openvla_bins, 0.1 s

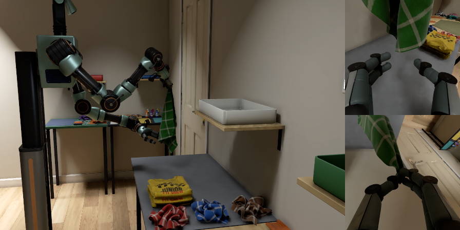R -20 -164 1706, 32 56 76, -57 -53 63, 0, tips 0 -6 146, 12 3 147, -12 6 147. L -90 155 1825, 71 45 -53, -65 13 -75, 45, tips 0 31 145, 12 -31 146, -12 -30 146. Base. Camera 1413, 1 -98 -18

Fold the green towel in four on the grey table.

128 128 128 128 128 128 0 128 128 128 128 128 128 128 128 128 137 133 127 128 128 128 90 128 128 128 128 128 128 128 128 128 128 128 128
